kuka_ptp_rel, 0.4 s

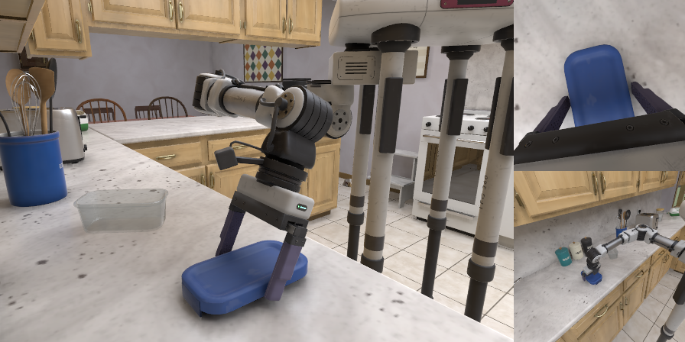R joints -34 102 -93 97 77 -85 87, 375 587 22, 31 29 -91, 71 -71 1, 110. Torso joints 603. Camera 299 982 266, 15 -96 -25, -99 -15 -1

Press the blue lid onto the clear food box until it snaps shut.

PTP_REL {A1 0.00, A2 -0.05, A3 -0.03, A4 -0.05, A5 -0.02, A6 -0.01, A7 -0.04}
GRIP(105.1)
